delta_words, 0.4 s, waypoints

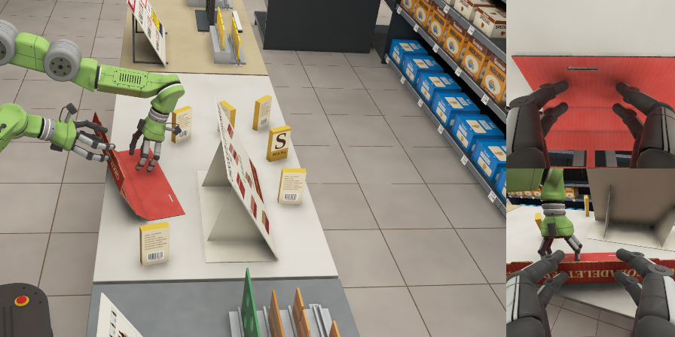R -332 902 1433, 84 41 37, 40 0 -92, 72, tips 19 -44 146, 18 44 147, -18 44 146, -18 -44 146. L -254 1040 1576, -32 94 -13, 38 0 -92, 66, tips 18 43 146, 18 -39 146, -18 -42 147, -18 43 147. Base. Camera 1864, 5 55 83, 100 -9 0

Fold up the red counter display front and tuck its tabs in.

R right 3 up 4 away 5 tipaway 0 open 1t500500500i500500500m500500500r500499500 L right 57 up 8 near 5 tipaway 5 ccw 1 tipright 11 open 5t500500500i500495501m500500500r500500500 B500500500
